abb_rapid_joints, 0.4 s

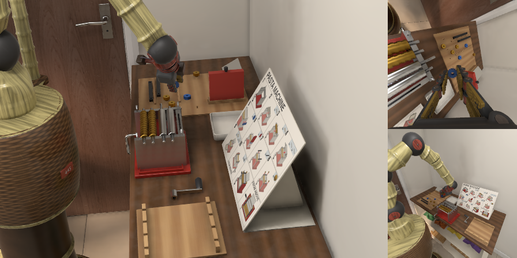R joints -18 5 46 97 59 53 -39, 424 326 190, -23 65 -73, -10 73 68, 23. Torso joints 278. Base. Camera 1177 -1131 1026, -37 77 -52, 91 40 -5
MoveAbsJ [-17.6,5.0,45.7,97.0,59.5,52.7,-39.4], vmax, fine, tool0;
g_MoveTo 22.6;
Set_torso [278.5];
Set_base [0.0,0.0,0.0];

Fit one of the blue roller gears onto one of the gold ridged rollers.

MoveAbsJ [-0.9,12.0,47.9,91.8,56.0,69.8,-55.3], vmax, fine, tool0;
g_MoveTo 13.1;
Set_base [0.0,-0.1,0.0];
